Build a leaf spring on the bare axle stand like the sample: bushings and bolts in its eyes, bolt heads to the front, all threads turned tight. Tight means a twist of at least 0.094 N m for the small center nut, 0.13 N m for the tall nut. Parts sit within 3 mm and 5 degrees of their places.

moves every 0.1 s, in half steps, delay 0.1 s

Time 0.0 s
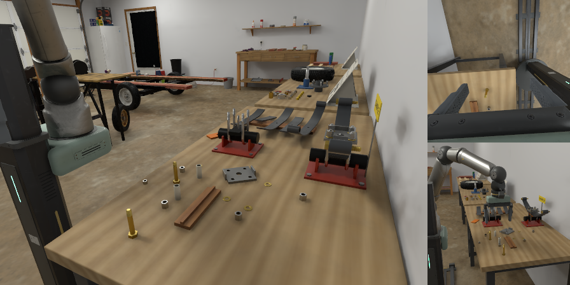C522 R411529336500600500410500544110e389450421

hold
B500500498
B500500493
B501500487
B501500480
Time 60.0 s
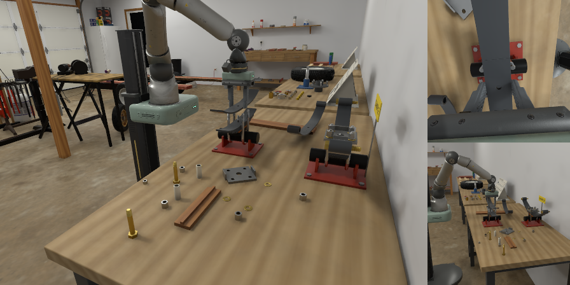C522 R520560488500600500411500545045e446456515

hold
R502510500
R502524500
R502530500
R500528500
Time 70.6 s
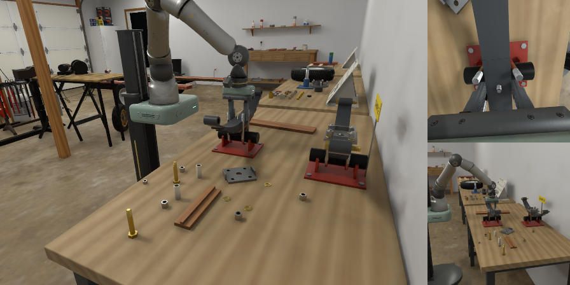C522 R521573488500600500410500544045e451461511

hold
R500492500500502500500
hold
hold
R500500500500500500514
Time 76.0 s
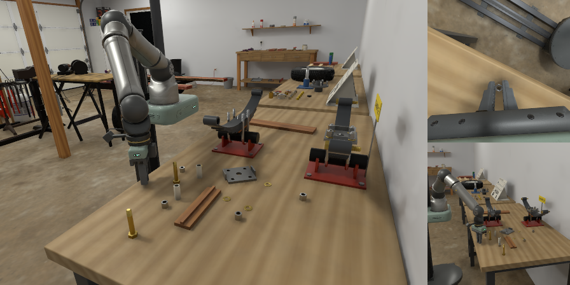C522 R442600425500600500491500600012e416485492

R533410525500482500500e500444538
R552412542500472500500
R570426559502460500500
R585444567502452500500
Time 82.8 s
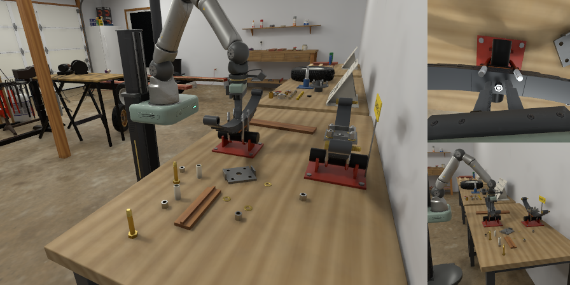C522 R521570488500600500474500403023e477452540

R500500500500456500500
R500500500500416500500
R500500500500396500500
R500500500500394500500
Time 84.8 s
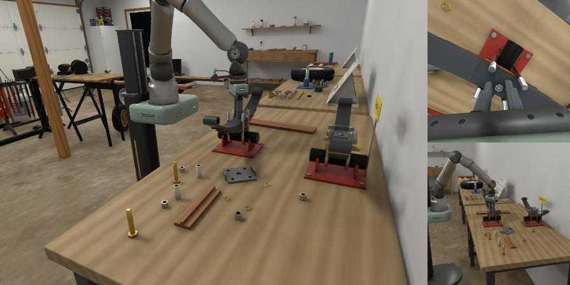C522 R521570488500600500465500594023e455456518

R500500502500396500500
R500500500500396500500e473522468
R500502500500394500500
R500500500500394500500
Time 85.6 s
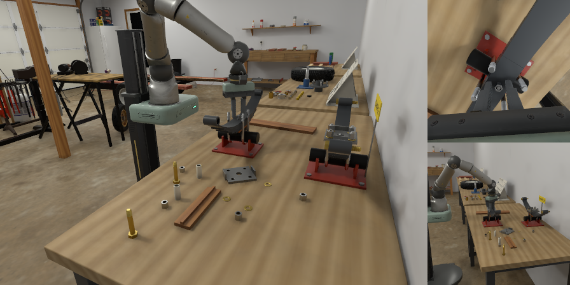C522 R520570488500600500403500477023e445464506

hold
R500502500500500500477
hold
hold
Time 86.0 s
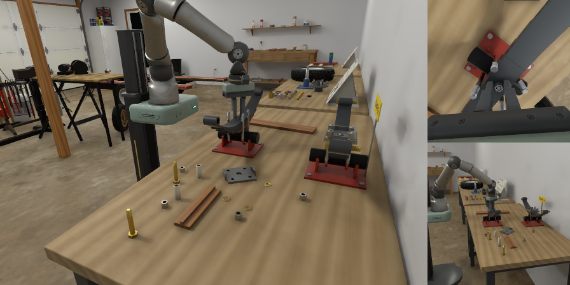C522 R520570488500600500404500474012e445465506

R500500500
R500500500500508500500e498502498
R500500500500546500500e507492509
R500500500500586500500
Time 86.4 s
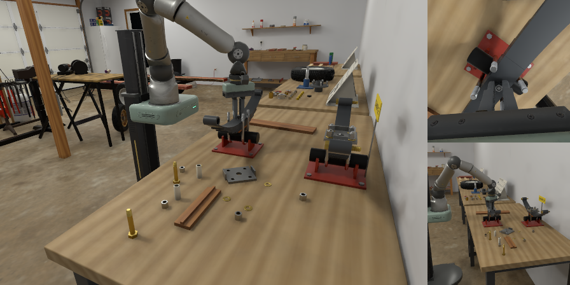C522 R520570488500600500401500488012e446464506

R500500500500602500500
R500500500500604500500
R500500500500606500500
R500500500500606500500e524482528
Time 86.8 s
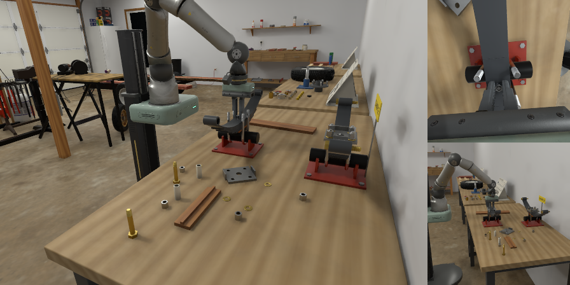C522 R520570488500600500416500554012e450460512

R500500500500604500500
R500500500500606500500
R500500500500606500500
R500500500500604500500
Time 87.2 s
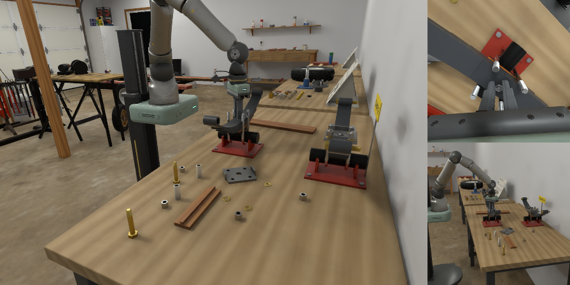C522 R520570488500600500481500598012e455456518

R500500500500606500500e523492522
R500500500500606500500
R500500500500606500500
R500500500500606500500
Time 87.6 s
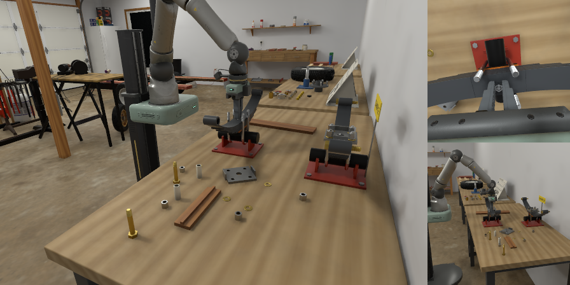C522 R520570488500600500566500575012e462453525

R500500500500606500500
R500500500500604500500
R500500500500604500500
R500500500500606500500e516498515
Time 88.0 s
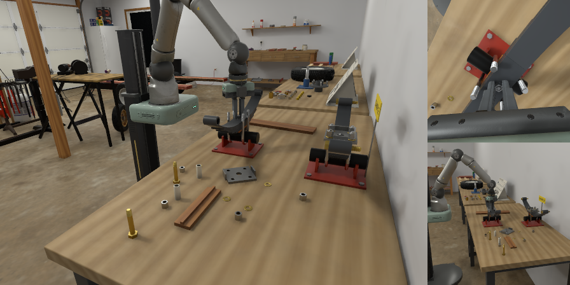C522 R520570488500600500599500515012e466452529

R500500500500606500500
R500500500500606500500
R500500500500606500500
R500500500500604500500
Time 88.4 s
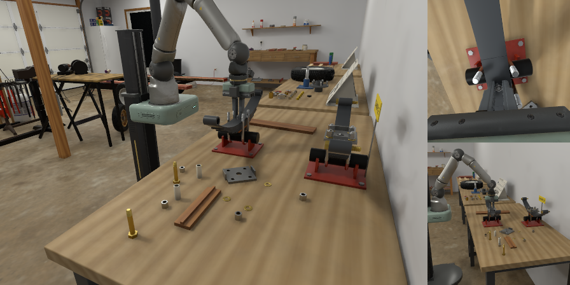C522 R520570488500600500573500431012e471451535

R500500500500604500500
R500500500500606500500
R500500500500606500500
R500500500500598500500e514502514
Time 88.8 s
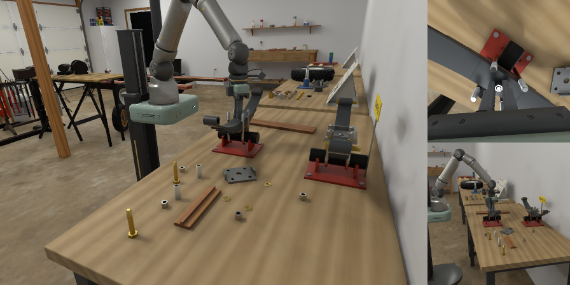C522 R521570488500600500501500400012e476452539

R500500500500562500500
hold
hold
hold
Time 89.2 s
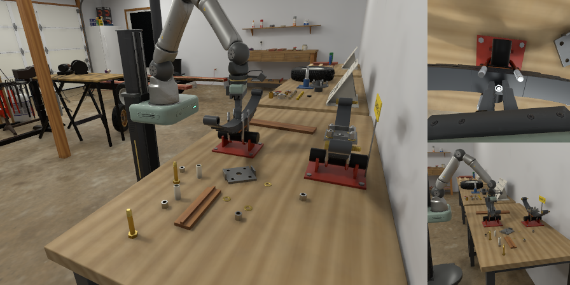C522 R521570488500600500474500403012e477452540

R500500500500500500511
hold
hold
hold
R500500500500476500500
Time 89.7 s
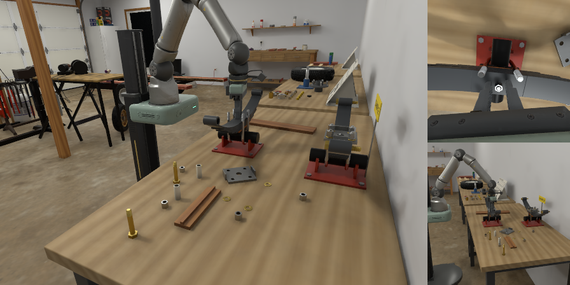C522 R520570488500600500474500403023e477452540

R500500500500432500500
R498500500500404500500
R500500500500396500500
R500500500500394500500
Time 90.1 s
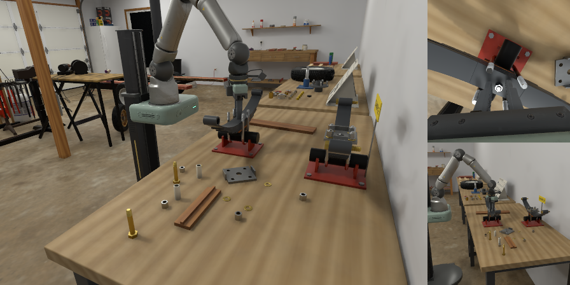C522 R520570488500600500527500404023e474451537

R500500500500394500500
R500500500500394500500e476500474
R500500500500394500500
R500500498502396500500
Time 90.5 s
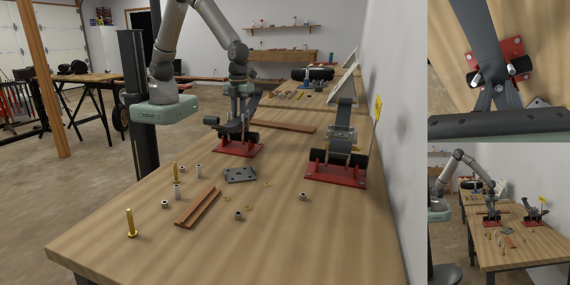C522 R521570489500600499583500444023e470451534

R502500500502396500500
R500500500500394500500
R498500500500394500500
R500500500500394500500
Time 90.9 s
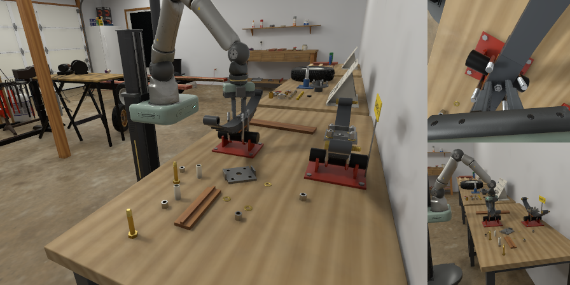C522 R521570488500600500598500521023e466452529

R500500500500394500500e474508474
R500500500500394500500
R500500500500394500500
R500500500500396500500
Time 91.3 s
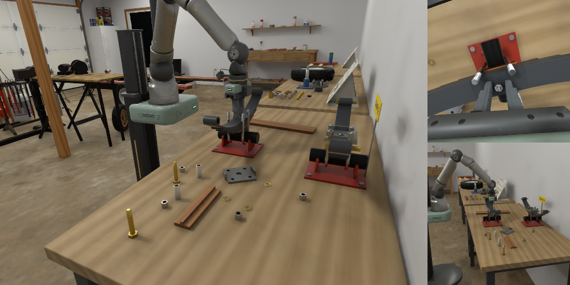C522 R520570488500600500552500585023e461454524

R500500500500396500500
R500500500500394500500
R500500500500394500500e473516468
R500500500500394500500
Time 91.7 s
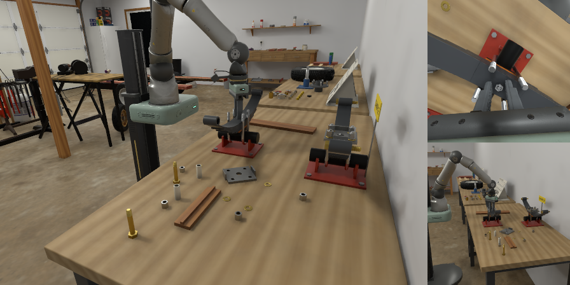C522 R521570488500600500475500597023e456456519

R500500500500396500500
R500500502500396500500
R500500500500394500500
R500500498500394500500e473528466
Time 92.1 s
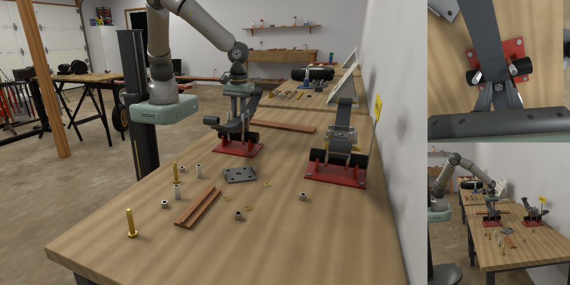C522 R520570489500600500408500540023e449461510

R500500500500394500500
R498500500500418500500
R500500500500462500500
hold
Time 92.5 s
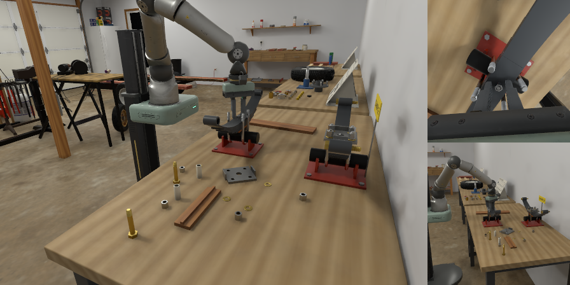C522 R520570488500600500403500478023e445465506

hold
R500500500500500500477
hold
hold
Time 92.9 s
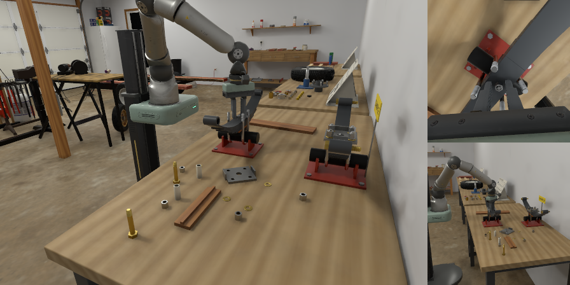C522 R520570488500600500404500474012e445465505

hold
R500500500500526500500
R500500500500568500500
R500500500500596500500
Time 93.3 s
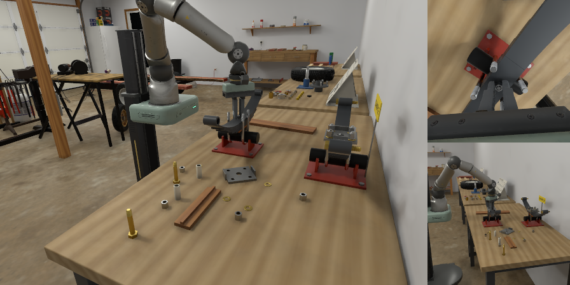C522 R520570488500600500401500488012e446463507

R500500500500604500500e522478528
R500500500500606500500
R500500500500606500500
R500500500500606500500
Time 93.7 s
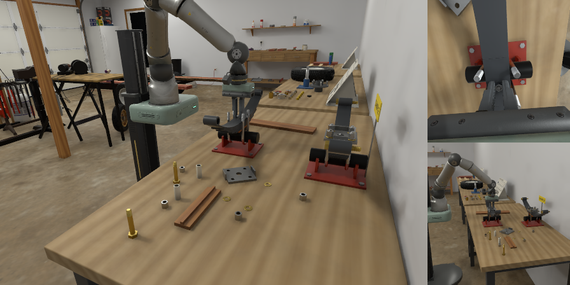C522 R520570488500600500422500562012e452458514

R500500500500606500500
R500500500500604502500
R500500500500604502500e523490524
R500500500500606500500
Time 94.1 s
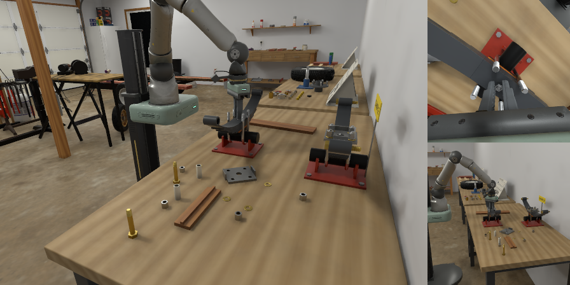C522 R520570488500600500481500598012e456455519

R500500500500606500500
R500500500500606500500
R500500500500606500500
R500500500500604500500
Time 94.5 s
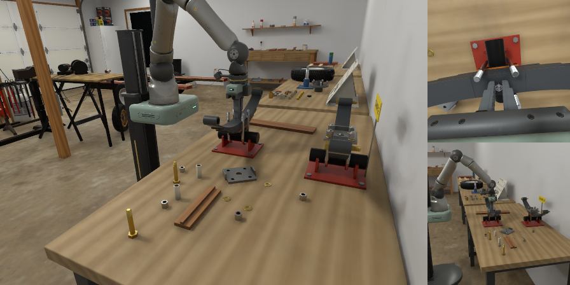C522 R520570488500600500566500575012e463453526

R500500498500604500500
R500500498500606500500e518496517
R500500498500606500500
R500500498500606500500
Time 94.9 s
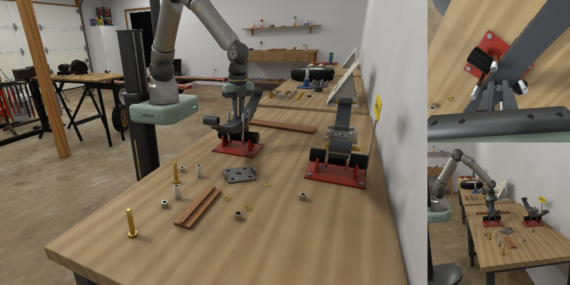C522 R520570489500600500599500515012e466452530

R500500500500606500500
R500500500500604500500
R500500500500604500500
R500500500500606500500
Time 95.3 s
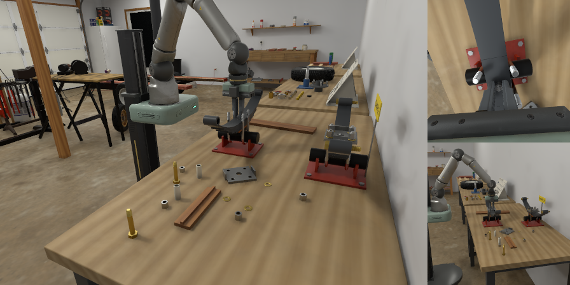C522 R521570489500600500573500432012e472451536

R500500500500606500500e518502515
R500500500500606500500
R500500500500606500500
R500500500500582500500
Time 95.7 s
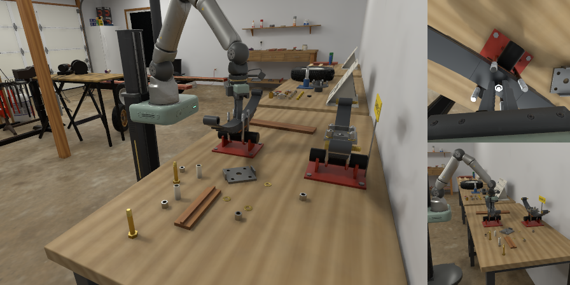C522 R521570488500600500501500400012e476452540

R500500500500538500500
hold
hold
R500500500500500500511
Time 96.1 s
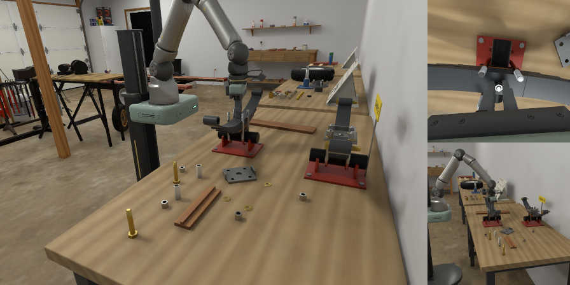C522 R521570488500600500474500403012e477452541

hold
hold
hold
R500500500500492500500
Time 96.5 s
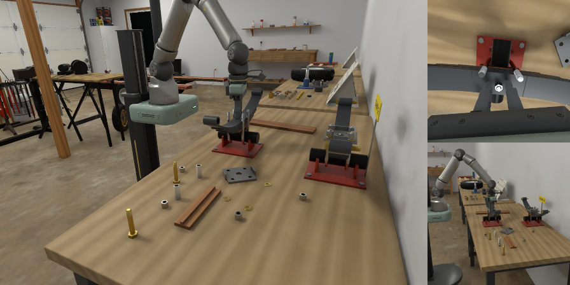C522 R521570488500600500474500403023e477452541

R500500500500456500500
R500500500500416500500
R498500500500398500500
R500500500500394500500e476500474
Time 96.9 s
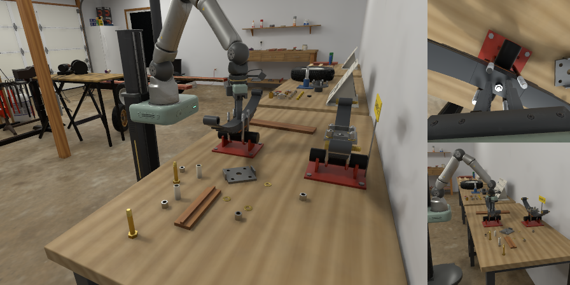C522 R521570488500600500517500401023e476451539

R500500500500394500500
R500500498500394500500
R500500500500394500500
R500500500500396500500
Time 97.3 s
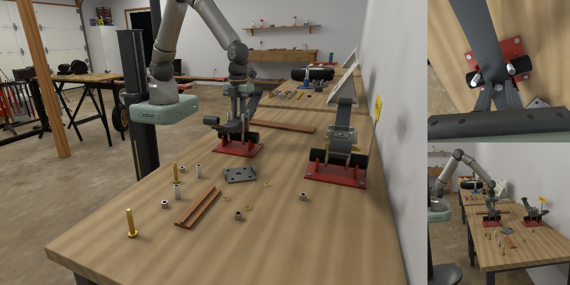C522 R521570488500600500588500453023e470451533

R500500500500394500500
R500500500500394500500
R500500500500394500500e476506474
R500500500500394500500
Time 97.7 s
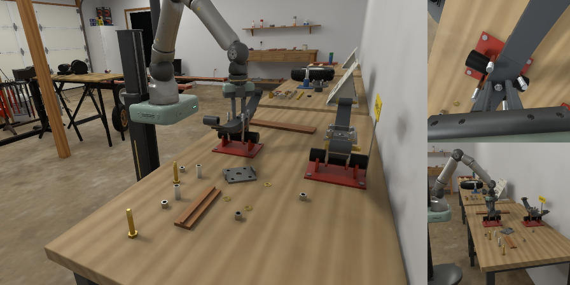C522 R521570488500600500598500521023e467452530

R500500500500396500500
R500500502500396500500
R500500500500394500500
R500500500500394500500e476510472
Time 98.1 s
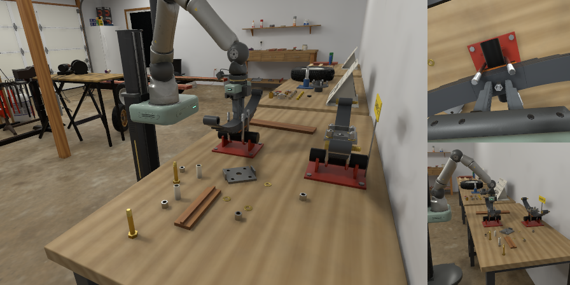C522 R521570488500600500543500590023e460454524

R500500500500396500500
R498500500500396500500
R500500500500394500500
R500500500500394500500e474516470
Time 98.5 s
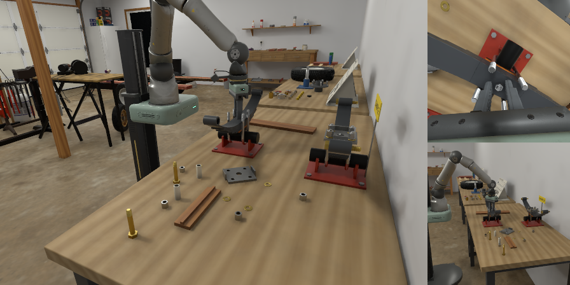C522 R520570488500600500465500594023e455456518

R500500500500394500500
R500500500500396500500
R500500500500396500500
R500500500500394500500e471524465
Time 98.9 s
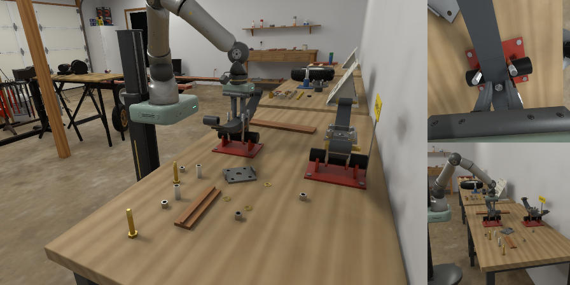C522 R520570488500600500408500540023e450460511

R500500500500394500500
R500500500500402500500
R500500500500440500500
R500500500500480498500
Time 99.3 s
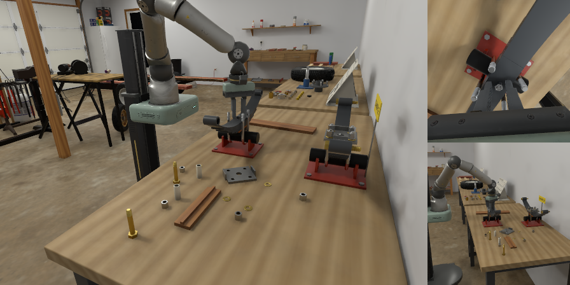C522 R520570488500600500403500478023e445464506

hold
R500500500500500500477
hold
hold
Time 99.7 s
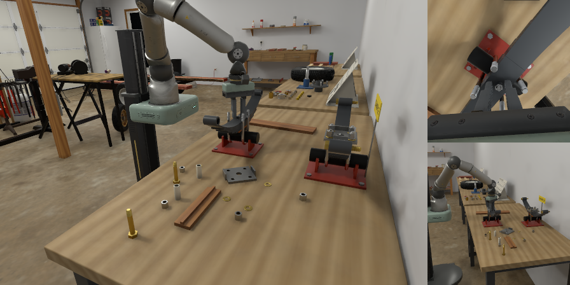C522 R520570488500600500404500474012e445465505

hold
R500500500500508500500
R500500500500546500500
R500502500500584500500
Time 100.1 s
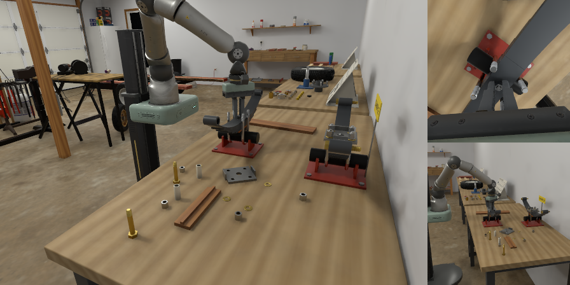C522 R520570488500600500402500481012e445465505

R500502500500602500500e522478528
R500502500500606500500
R500502500500606500500
R500502500500604502500
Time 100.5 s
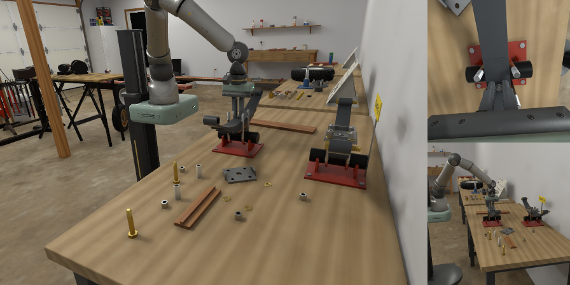C522 R520570488501600500422500563012e451459513

R500502500500604502500
R500502500500606500500
R500502500500606500500e521490523
R500502500500606500500
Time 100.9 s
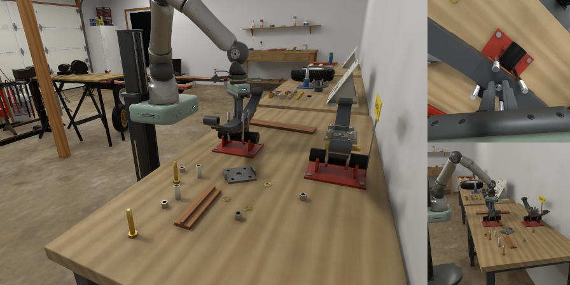C522 R520570488500600500491500600012e457455520

R500502500500606500500
R500502500500606500500
R500502500500604500500
R500502500500604500500
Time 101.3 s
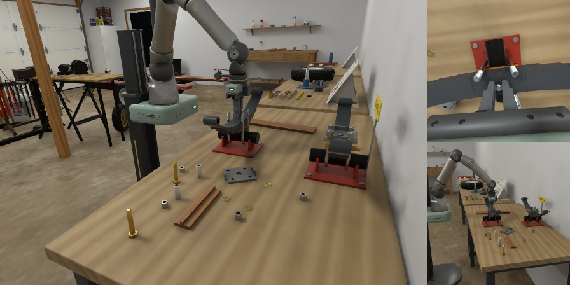C522 R520570488500600500565500576012e462453526

R500502500500606500500
R500502500500606500500e518496517
R500502498500606500500
R500502498500606500500
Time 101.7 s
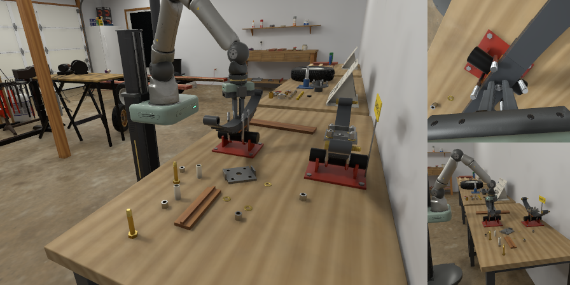C522 R520570489500600500599500515012e465452529

R500502500500606500500
R500502500500606500500
R500502500500606500500
R500502500500604500500
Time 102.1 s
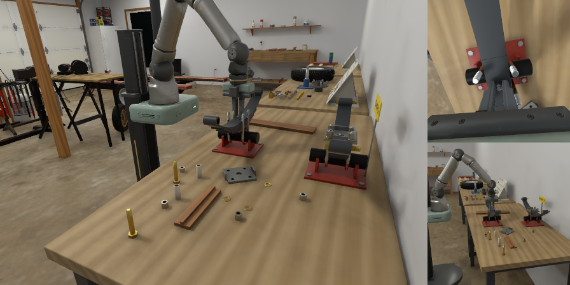C522 R520570488500600500573500431012e472451535

R500502500500604500500e516500515
R500502500500606500500
R500502500500606500500
R500502500500598500500
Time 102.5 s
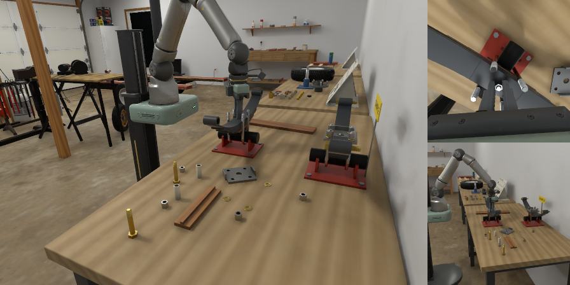C522 R521570488500600500511500401012e474451538

R500502500500560500500
R500502500500520500500
hold
R500502500500500500500
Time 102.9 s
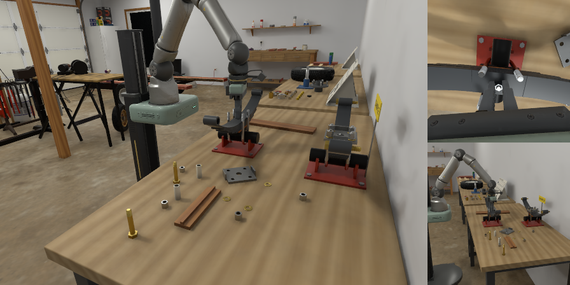C522 R521570488500600500474500403012e477452541

R500502500500500500511
hold
hold
hold
R500498500500492500500
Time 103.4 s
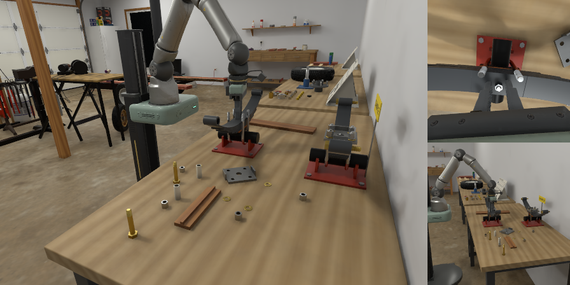C522 R520571488500600500474500403023e477452540

R500498500500454500500
R500500500500416500500
R500500498500398500500
R500500500500394500500e475500476
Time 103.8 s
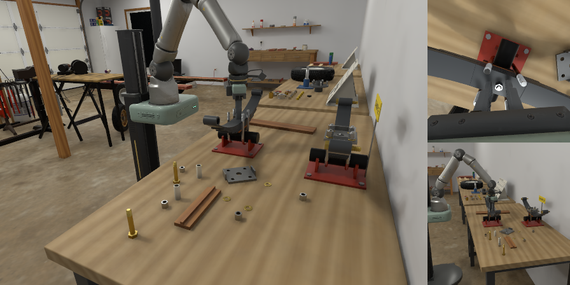C522 R520570488500600500507500400023e476452539

R500500500500394500500
R498500500500396500500
R500500500500394500500
R500500500500394500500
